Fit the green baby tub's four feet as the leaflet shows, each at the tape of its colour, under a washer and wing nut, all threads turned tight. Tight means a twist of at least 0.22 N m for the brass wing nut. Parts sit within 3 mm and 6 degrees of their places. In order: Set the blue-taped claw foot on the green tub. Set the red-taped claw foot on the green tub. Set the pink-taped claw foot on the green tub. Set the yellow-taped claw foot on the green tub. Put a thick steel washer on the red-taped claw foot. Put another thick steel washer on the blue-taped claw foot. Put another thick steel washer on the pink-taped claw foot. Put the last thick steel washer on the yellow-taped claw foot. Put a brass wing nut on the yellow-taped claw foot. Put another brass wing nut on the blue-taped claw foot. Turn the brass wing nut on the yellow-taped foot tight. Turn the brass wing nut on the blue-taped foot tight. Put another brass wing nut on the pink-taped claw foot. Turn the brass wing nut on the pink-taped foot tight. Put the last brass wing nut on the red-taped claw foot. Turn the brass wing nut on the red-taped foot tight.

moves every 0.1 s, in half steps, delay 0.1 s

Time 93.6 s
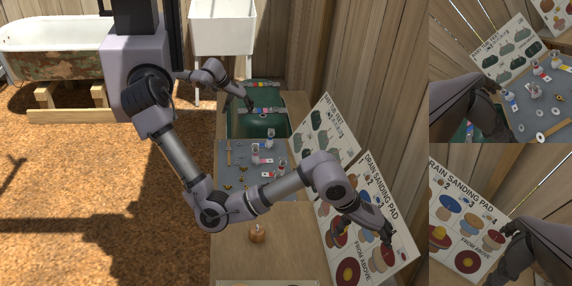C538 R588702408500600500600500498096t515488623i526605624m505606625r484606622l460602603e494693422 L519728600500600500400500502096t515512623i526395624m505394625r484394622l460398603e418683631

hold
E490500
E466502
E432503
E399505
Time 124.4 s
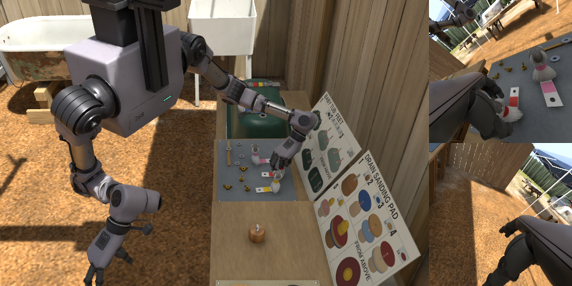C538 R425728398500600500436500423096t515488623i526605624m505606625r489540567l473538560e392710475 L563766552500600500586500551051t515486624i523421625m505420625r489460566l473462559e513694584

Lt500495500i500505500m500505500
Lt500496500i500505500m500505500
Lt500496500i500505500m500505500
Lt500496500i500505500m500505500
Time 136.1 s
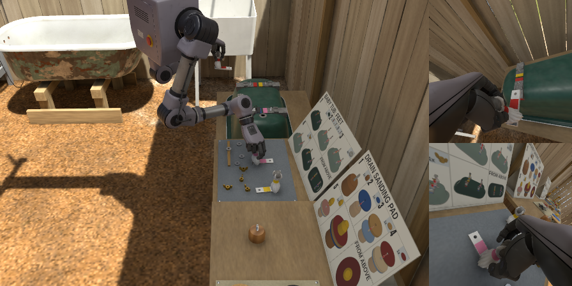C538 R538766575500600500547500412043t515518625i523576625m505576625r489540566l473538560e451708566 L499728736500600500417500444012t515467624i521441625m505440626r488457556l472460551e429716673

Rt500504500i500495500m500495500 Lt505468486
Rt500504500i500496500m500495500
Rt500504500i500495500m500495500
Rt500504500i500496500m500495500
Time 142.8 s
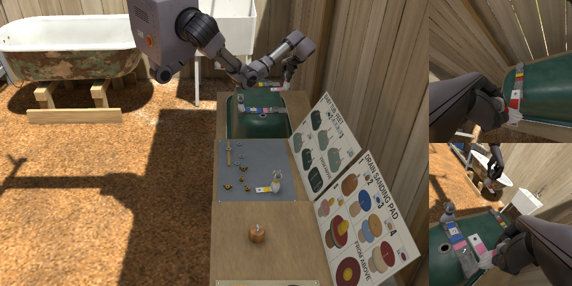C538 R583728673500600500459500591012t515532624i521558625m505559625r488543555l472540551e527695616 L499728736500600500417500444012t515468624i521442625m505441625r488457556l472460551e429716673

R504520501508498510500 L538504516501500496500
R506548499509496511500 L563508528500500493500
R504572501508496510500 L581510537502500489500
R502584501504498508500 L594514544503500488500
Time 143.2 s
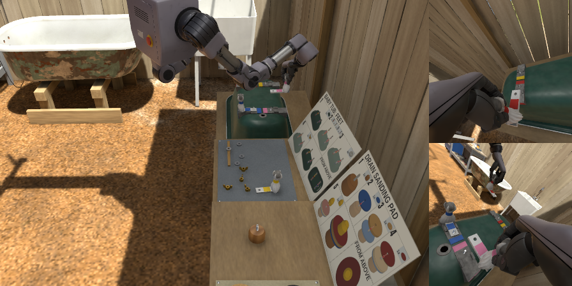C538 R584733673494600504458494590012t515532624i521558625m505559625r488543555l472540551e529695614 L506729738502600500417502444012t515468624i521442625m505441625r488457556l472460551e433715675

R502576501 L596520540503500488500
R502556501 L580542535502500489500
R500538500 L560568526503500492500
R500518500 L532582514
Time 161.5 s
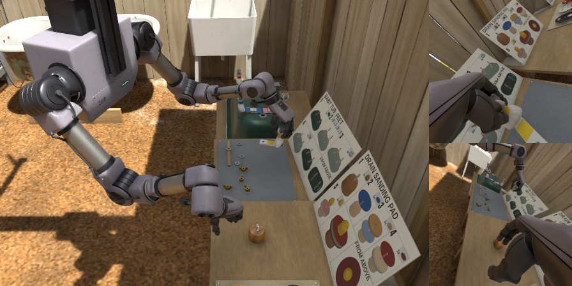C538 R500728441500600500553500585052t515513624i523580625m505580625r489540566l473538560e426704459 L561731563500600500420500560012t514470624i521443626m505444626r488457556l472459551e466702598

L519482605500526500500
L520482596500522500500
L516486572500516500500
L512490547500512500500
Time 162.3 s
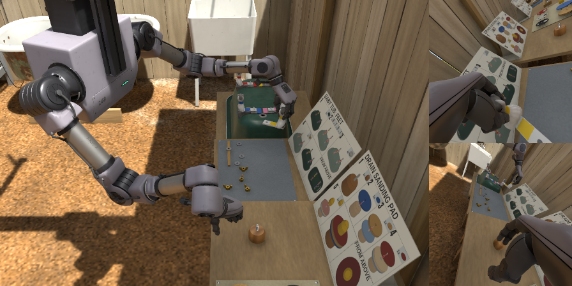C538 R500728441500600500553500585052t515513624i523580625m505580625r489540566l473538560e426704459 L566728588500600500434500575012t516470624i521442626m505444625r488457556l472459551e472683621

hold
B502505502
B504512506
B507521511
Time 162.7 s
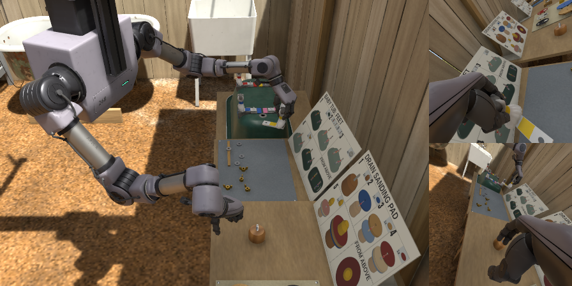C538 R501728442500600500553500585052t515513624i523580625m505580625r489540566l473538560e427704459 L567728589500600500434500575012t517470624i521442626m505445625r488457556l472459551e473683622

B509530516
B511539520
Lt504463483 B513546523
B516552526
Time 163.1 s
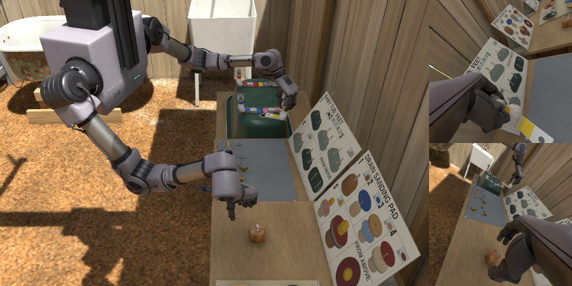C538 R514728458500600500548500587052t515513624i523580625m505580625r489540566l473538560e437704470 L572728609500600500430500572012t517470624i521442626m505445625r488457556l472459551e476683634

B518558530
B518562532
B519566534
B520569535
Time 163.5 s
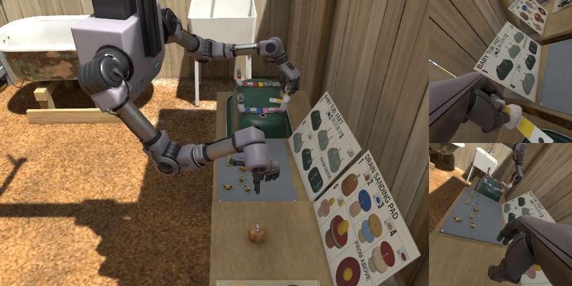C538 R536728488500600500541500591052t515513624i523580625m505580625r489540566l473538560e457704492 L581728643500600500424500565012t516470624i521442626m505445625r488457556l472459551e482683659

B520570536
B519569535
B519569535
B519567534
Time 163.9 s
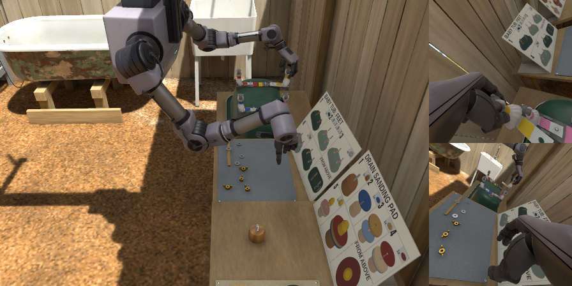C538 R557728526500600500531500595052t515513624i523580625m505580625r489540566l473538560e479704522 L586728685500600500418500557012t516470624i521442626m505445625r488457556l472459551e487683691

B519562532
B517556529
B515550526
Lt503463483 B513544523
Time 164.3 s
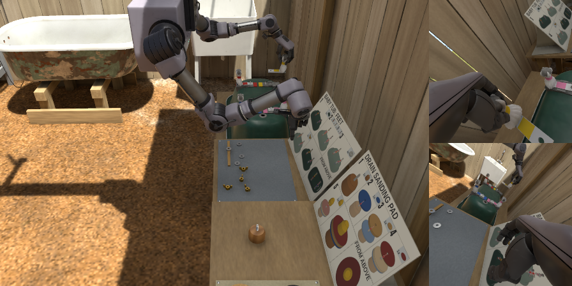C538 R573728562500600500522500598052t515513624i523580625m505580625r489540566l473538560e496704551 L588728723500600500413500549012t516470624i521442626m505445625r488457556l472459551e488683720

B511537519
B509529514
B507521510
B504512506
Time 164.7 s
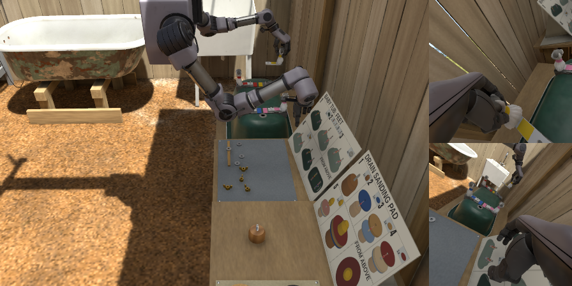C538 R581728583500600500517500599052t515513624i523580625m505580625r489540566l473538560e505704570 L587728744500600500411500545012t514470624i521443626m505444625r488457556l472459551e487683738

hold
hold
hold
hold
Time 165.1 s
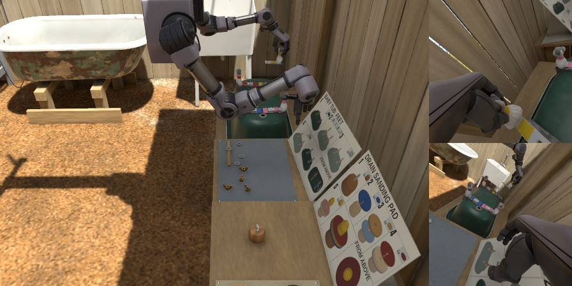C538 R582728585500600500516500599052t515513624i523580625m505580625r489540566l473538560e507704573 L586728746500600500410500544012t514470624i521443626m505444625r488457556l472459551e487683741

hold
hold
hold
L498514504502496498500
L496536506502492496500
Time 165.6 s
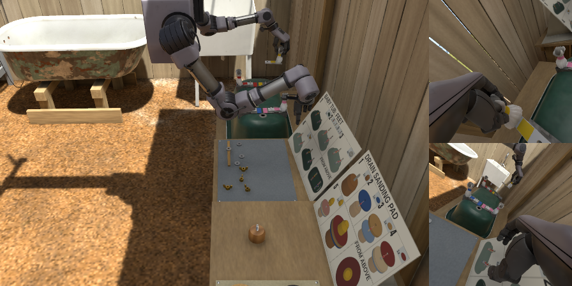C538 R582728585500600500516500599052t515513624i523580625m505580625r489540566l473538560e506704573 L586728746500600500410500544012t514470624i521443626m505444625r488457556l472459551e487683741

L494562504502490496500
L496576504t506463483
L498582502502496498500
L500578500
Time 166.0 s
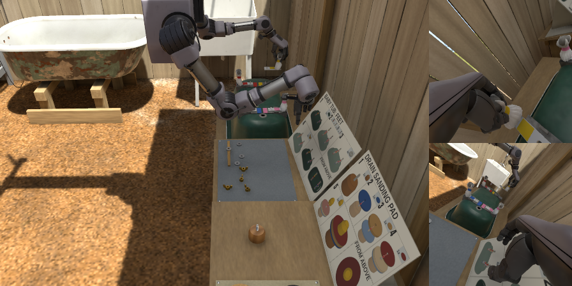C538 R582728585500600500516500599052t515513624i523580625m505580625r489540566l473538560e506704573 L586740748503600501408502539012t514470624i521443626m505444625r488457556l472459551e485688737

L500560500
L502538500
L502518502
hold
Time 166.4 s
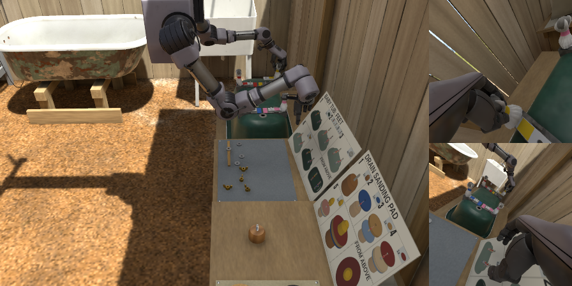C538 R582728585500600500516500599052t515513624i523580625m505580625r489540566l473538560e506704573 L585753748503600502408502539012t515470624i521443626m505444625r488457556l472459551e487693731

hold
hold
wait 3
L500502502498502502500
L500506500496504502500
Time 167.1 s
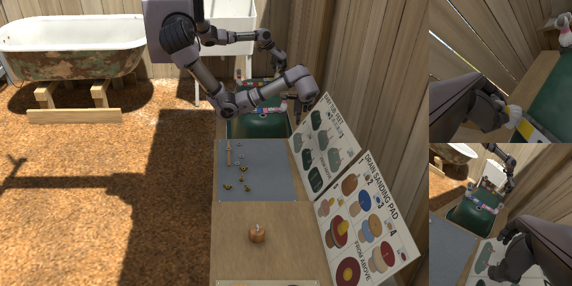C538 R582728585500600500516500599052t515513624i523580625m505580625r489540566l473538560e507704573 L585754748503600502408502539012t515470624i521443626m505444625r488457556l472459551e488693731

L502510500
L502510500
L500508500
L500504502
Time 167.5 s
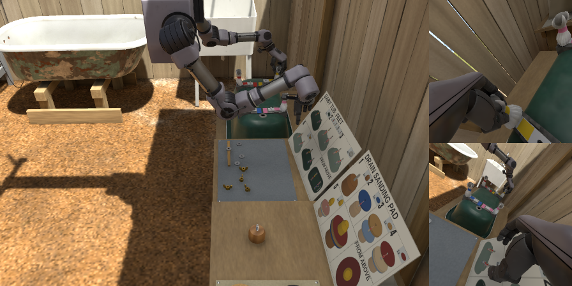C538 R582728585500600500516500599052t515513624i523580625m505580625r489540566l473538560e507704573 L585757747502600500408502540012t515470624i521443626m505444625r488457556l472459551e490694730

hold
hold
L502496500
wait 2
L502502502
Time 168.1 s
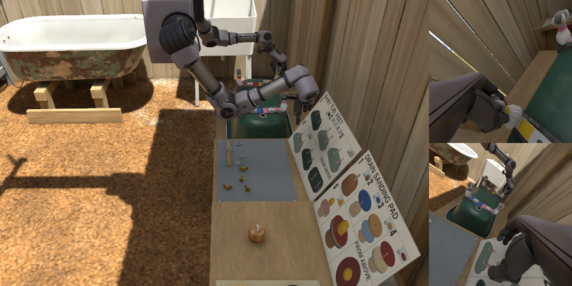C538 R582728585500600500516500599052t515513624i523580625m505580625r489540566l473538560e507704573 L585758747502600500408502540012t515470624i521443626m505444625r488457556l472459551e490694729

L502506502
L502508500
L500510500
L500510500
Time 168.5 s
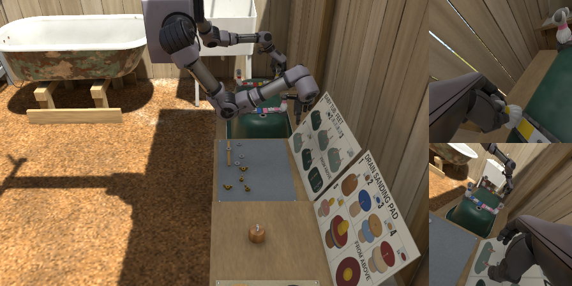C538 R582728585500600500516500599052t515513624i523580625m505580625r489540566l473538560e507704573 L586760747503600500408502540012t515470624i521443626m505444625r488457556l472459551e491694728

L500506500
L502502502
hold
L500498502
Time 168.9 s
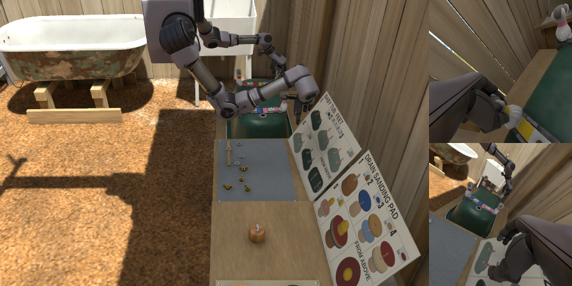C538 R582728585500600500516500599052t515513624i523580625m505580625r489540566l473538560e507704573 L586762747503600500408502540012t515470624i521443626m505444625r488457556l472459551e491695728

hold
L500502500t505472489i499516493m500514492
Lt502490497i500506498m500505497
Lt500501500i500499500m500499500
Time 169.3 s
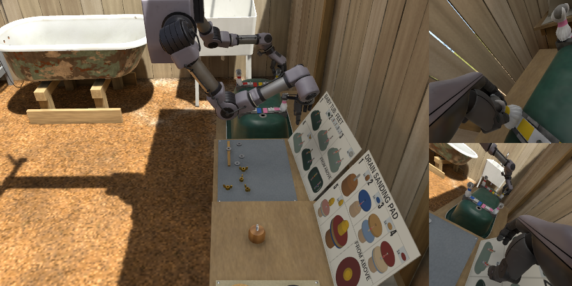C538 R582728585500600500516500599052t515513624i523580625m505580625r489540566l473538560e506704573 L586762747503600500408502540012t515470624i521443626m505444625r488457556l472459551e492695728

hold
Li500499500m500499500
Lt500501500m500499500
Lt500502500i500498500m500497500
Lt500505500i501492499m500491500r500501503l500501502
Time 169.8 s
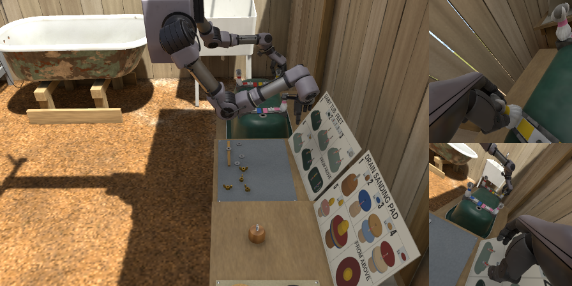C538 R582728585500600500516500599052t515513624i523580625m505580625r489540566l473538560e506704573 L586762747502600500408502540017t515473624i522440626m505442626r488457556l472459551e492695727

Lt500507500i501488499m500488500r500503506l501502505
Lt500508500i501488499m500487500r500503506l501503505
Lt500509500i501490500m500489500r500502506l500502506
Lt500510500i501491500m500489500r500500505
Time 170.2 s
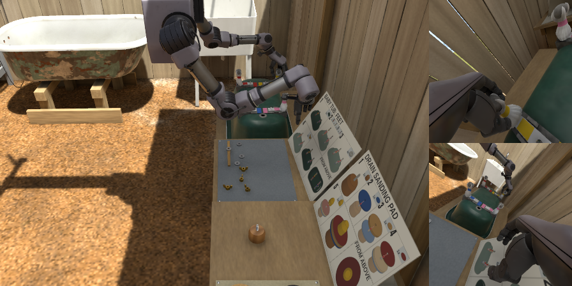C538 R582728585500600500516500599052t515513624i523580625m505580625r489540566l473538560e506704573 L586762747502600500408502540037t515480624i523428625m505429626r489460561l473462556e492695727

Lt500507500i501493500l500500503
Lt500503500r500500502
hold
Lt500499500
R498500500 L500496500
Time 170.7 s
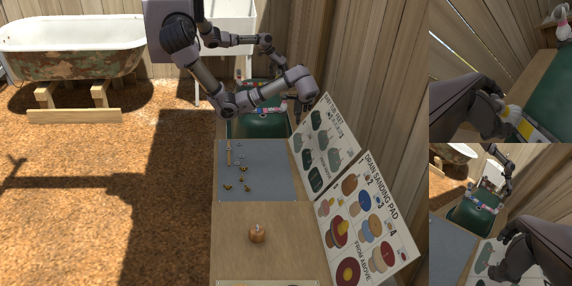C538 R582728585500600500516500599052t515513624i523580625m505580625r489540566l473538560e507704573 L586762747502600500408502540053t515488624i524420625m505420626r489460566l473462559e492695727

R488502496500506500500 L500482500
R474506490500514500500 L498462500
R456510483500524500500 L496438500
R442514479500530500500 L494422494500502500500
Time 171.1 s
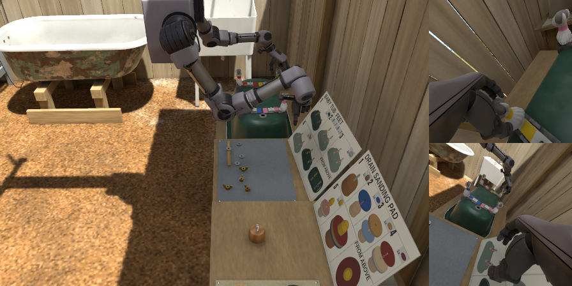C538 R578728584500600500523500597052t515513624i523580625m505580625r489540566l473538560e503706573 L586756747502600500408502540052t515487624i524420625m505420626r489460566l473462559e490694729

R432516477500534500500 L479424470500510500500
R430518475500538500500 L463442445500516500500
R425518471500540500500 L447468423500520502500
R428518473500538502500 L441490415498522502500
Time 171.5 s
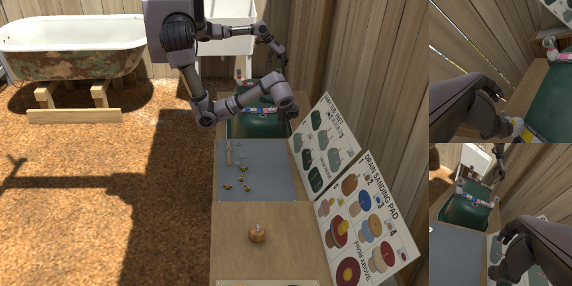C538 R564732579501600500547500588052t515513624i523580625m505580625r489540566l473538560e486713571 L580742740503600501412502547052t515487624i524420625m505420626r489460566l473462559e481690737

R428516473500538502500 L440496409498524500500
R426518473500538500500 L438496409498526500500
R426518473498538500500 L438498409498526502500
R430516473500538500500 L440498409498524502500
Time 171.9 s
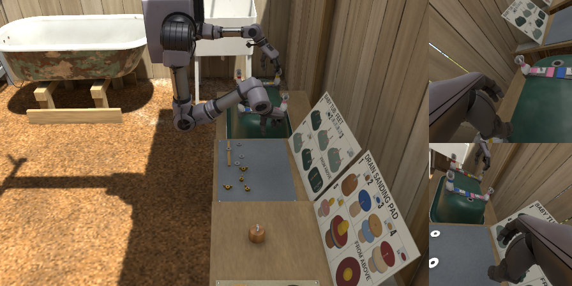C538 R549735573500600500570499572052t515513624i523580625m505580625r489540566l473538560e464716571 L567741721502600501421502561052t515487624i524420625m505420626r489460566l473462559e469689739

R434514475500536500500 L440498409500524502500
R440514477498532500500 L438498409500524502500
R456512485500524502500 L440498409498524502500
R472508490500516500500 L442496411498526502500
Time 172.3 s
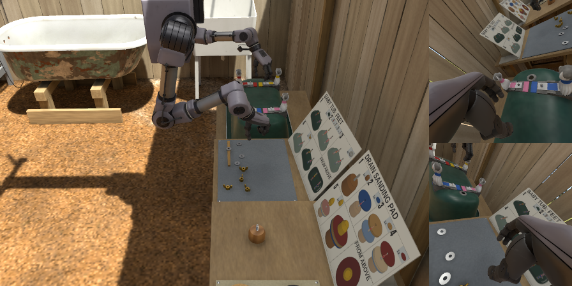C538 R535738569500600500585500552052t515513624i523580625m505580625r489540566l473538560e444713573 L555740703502600501433501574052t515487624i524420625m505420626r489460566l473462559e460692735

R486504492 L440498407500526502500
L438498411500524502500
L440496411500524502500
L442496413500524502500
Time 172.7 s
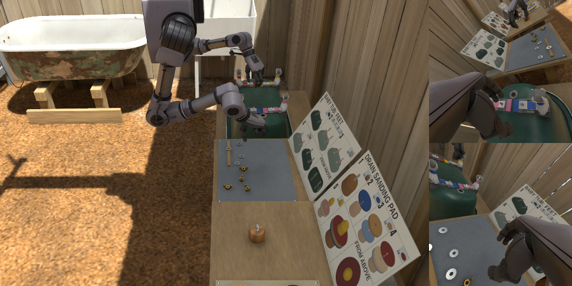C538 R533739568501600500588499548052t515513624i523580625m505580625r489540566l473538560e438711573 L542740684501600500447500585052t515487624i524420625m505420626r489460566l473462559e453702721

L445498415500522502500
L451498425500520502500
L465498445500516502500
L477500466500510502500
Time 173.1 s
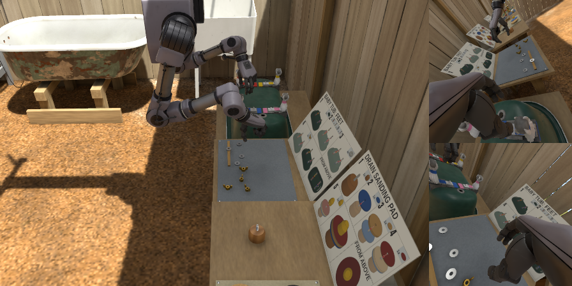C538 R533739568501600500588500548052t515513624i523580625m505580625r489540566l473538560e438712573 L531739668501600500460500592052t515487624i524420625m505420626r489460566l473462559e447712693

R500500502 L490500484
L496500494
hold
hold
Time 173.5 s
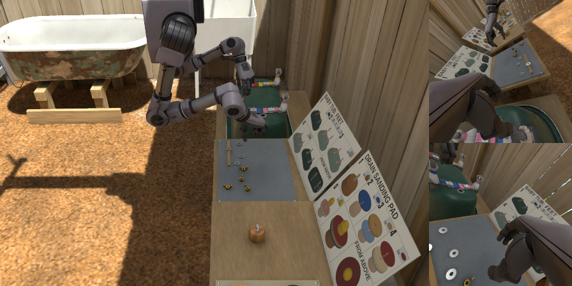C538 R533739568501600500588500548052t515513624i523580625m505580625r489540566l473538560e438712573 L528739664500600501463500593052t515487624i524420625m505420626r489460566l473462559e446713682

hold
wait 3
L500502498
hold
L500500500
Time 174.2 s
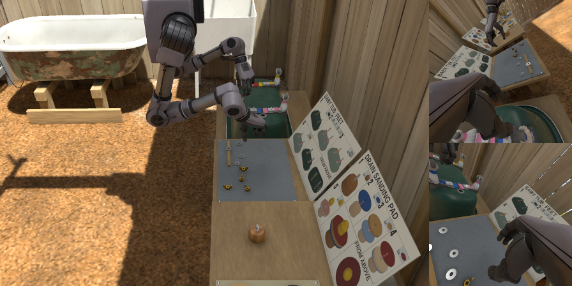C538 R533739568501600500588500548052t515513624i523580625m505580625r489540566l473538560e438712573 L528739664500600500463500593052t515487624i524420625m505420626r489460566l473462559e446713681

hold
Lt500501500i500499500m500501499
Lt500506501i501493502m500511495
Lt500515501i501485502m500527481
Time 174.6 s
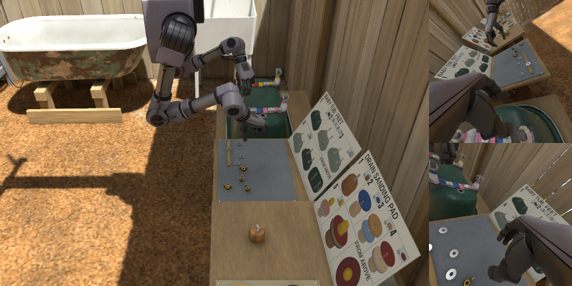C538 R533739568501600500588500548052t515513624i523580625m505580625r489540566l473538560e438712573 L528739664500600500463500593052t515487624i524419625m505420625r489460566l473462559e446713681

Lt500521499i501482500m500533462
Lt501519498i502483498m500524457
Lt500512498m500511469
hold
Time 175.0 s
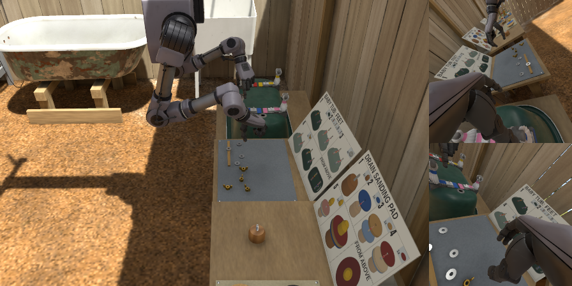C538 R533739568501600500588500548052t515513624i523580625m505580625r489540566l473538560e438712573 L528739664500600500463500593068t515509624i526398625m505455583r489460566l473462559e446713681

Lm500501495
hold
Rt500500501i500502501m500499500
Rt500494501i501508501m500490497
Rt500486501i501516501m500471480
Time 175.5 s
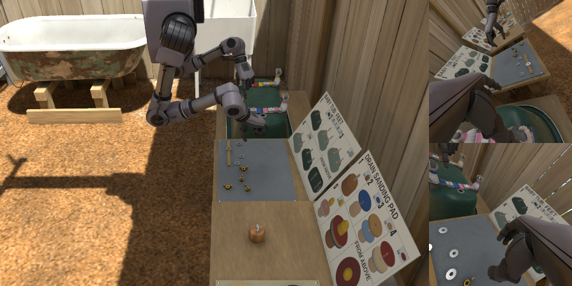C538 R533739568501600500588500548053t515512624i524581626m505580625r489540566l473538560e438712573 L528739664500600500463500593071t515512623i526395625m505457574r489460566l473462559e446713681

Rt501479499i502517500m500465461
Rt501481498i502517498m500475456
Rm500490473
Rm500499487
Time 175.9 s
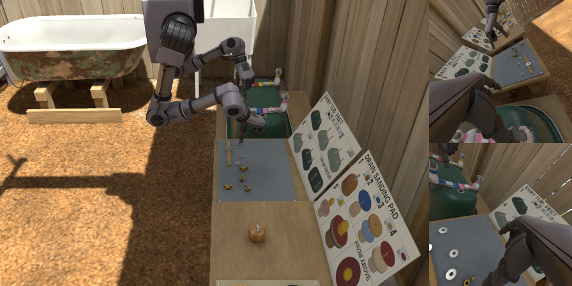C538 R533739568501600500588500548067t515491624i526602625m505544583r489540566l473538560e438712573 L528739664500600500463500593071t515512623i526395625m505457574r489460566l473462559e446713681

Rm500500495
hold
B499498497
B495490487
